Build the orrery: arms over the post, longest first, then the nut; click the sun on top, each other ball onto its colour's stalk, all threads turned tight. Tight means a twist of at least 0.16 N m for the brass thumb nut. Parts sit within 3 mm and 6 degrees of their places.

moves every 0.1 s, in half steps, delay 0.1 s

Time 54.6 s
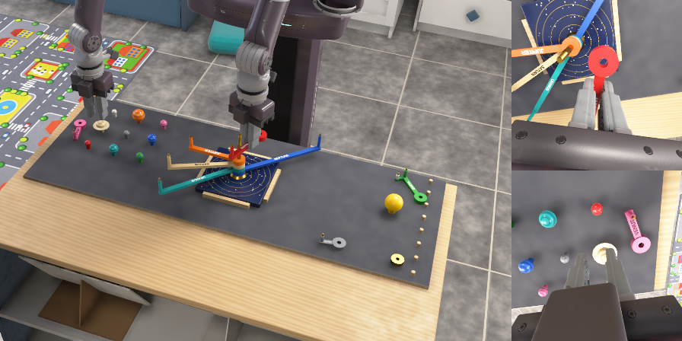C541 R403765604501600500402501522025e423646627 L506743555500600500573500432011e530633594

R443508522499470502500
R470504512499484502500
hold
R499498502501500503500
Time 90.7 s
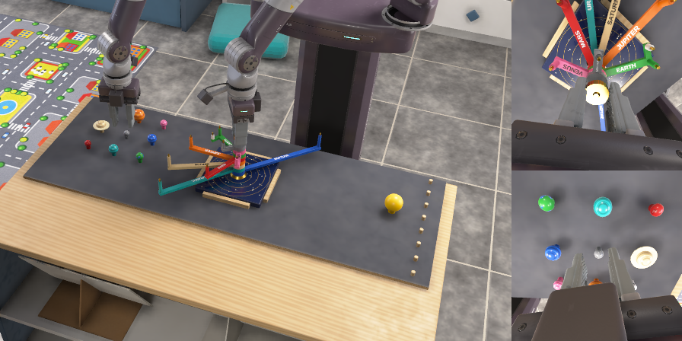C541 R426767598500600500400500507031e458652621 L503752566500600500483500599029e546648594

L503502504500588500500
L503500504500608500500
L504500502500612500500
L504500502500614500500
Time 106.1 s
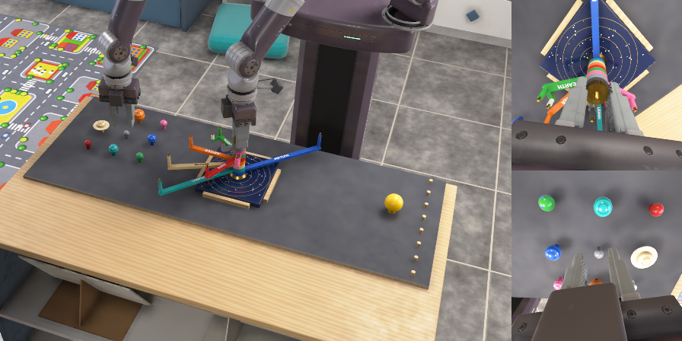C541 R426767598500600500400500507031e458652621 L504753566500600501502501400027e546649594

L500498500497612501500
L500498500497612501500
L499498502497612501500
L499498502497614501500
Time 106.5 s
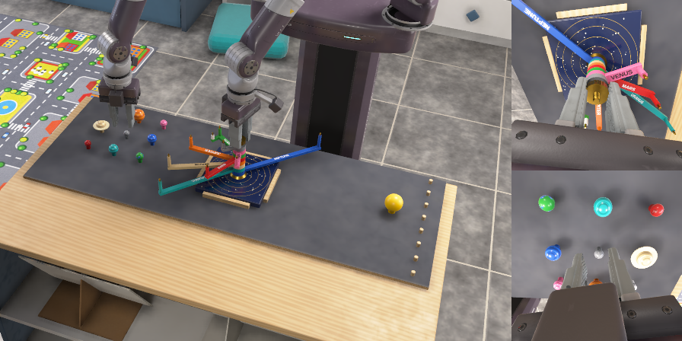C541 R426767598500600500400500507031e458652621 L504753565501600500427501432027e546649594

L499498502499614502500
L499498502499614502500
L501498503499612502500
L501498503499612502500
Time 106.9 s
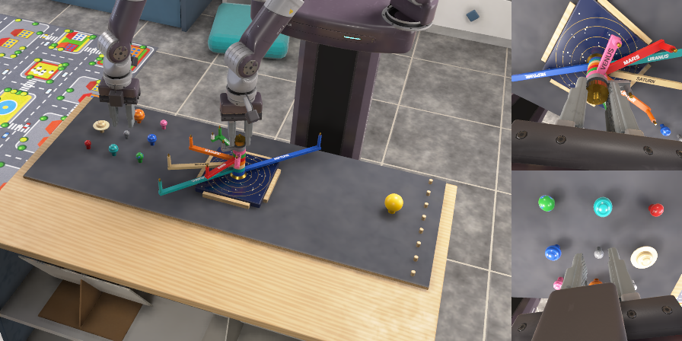C541 R426767598500600500400500507031e458652621 L503753565501600500401501510027e546649594

L501498503499604502500
L501498503499566502500
hold
hold
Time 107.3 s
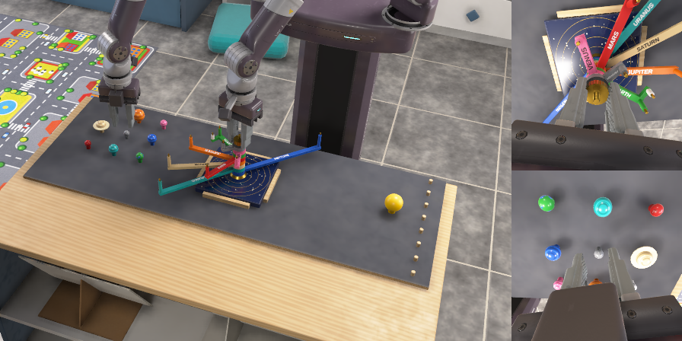C541 R426767598500600500400500507031e458652621 L503753565501600500418500557027e546649594

hold
hold
L501498503499452502511
L501498503499406502500
L504498502499388502500
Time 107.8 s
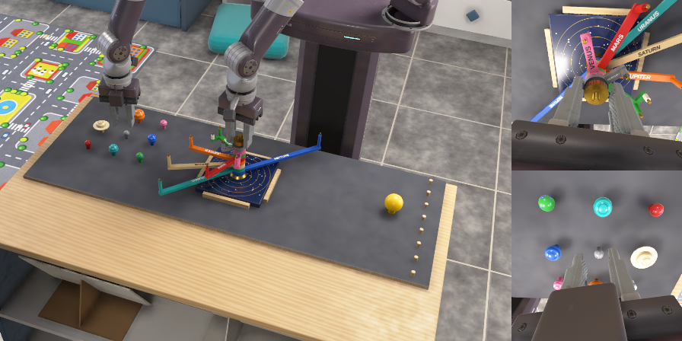C541 R426767598500600500400500507031e458652621 L503753566500600500404500527038e546649594

L504498502502386501500
L503498499502386501500
L503498499500388500500
L504500502500388500500
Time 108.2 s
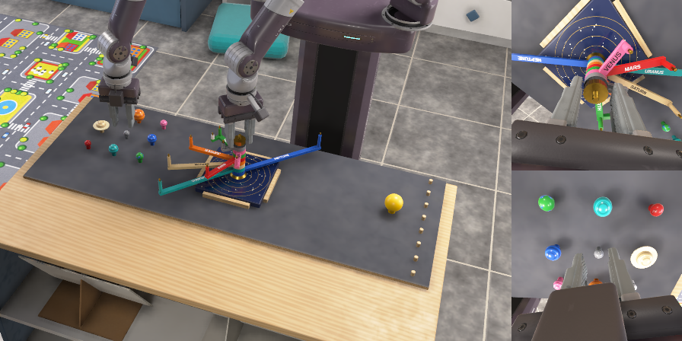C541 R426767598500600500400500507031e458652621 L503753565500600500416500445038e546649594

L503498504500388500500
L504498502500388500500
L504498502499386502500
L504498502499388502500
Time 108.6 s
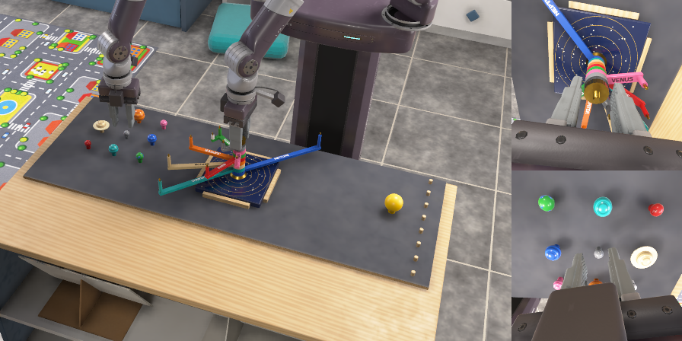C541 R426767598500600500400500507031e458652621 L503754566500600500486500401038e546648594

L502498501502390501500
L502498501502386501500
L502498501500386500500
L501498503500388500500
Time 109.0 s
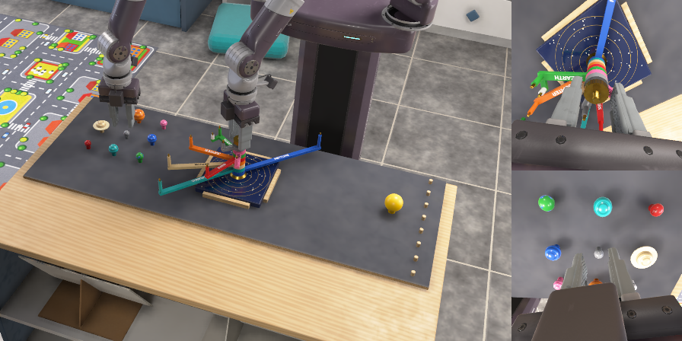C541 R426767598500600500400500507031e458652621 L503754565500600500565500424038e546649594

L501498503500388500500
L504498502499386502500
L504498502501388503500
L502498501501388503500
